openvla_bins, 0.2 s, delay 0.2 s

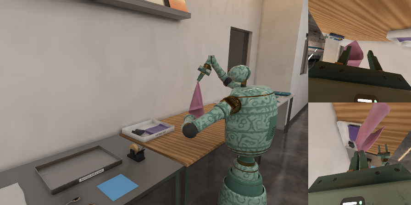R 410 -209 1783, -49 85 20, 76 53 -37, 5. L 323 172 1652, 27 20 94, -96 -5 28, 50. Base. Camera 706, -1 -98 -22

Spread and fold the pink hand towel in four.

129 130 129 120 148 132 16 130 120 130 130 123 126 115 128 128 128
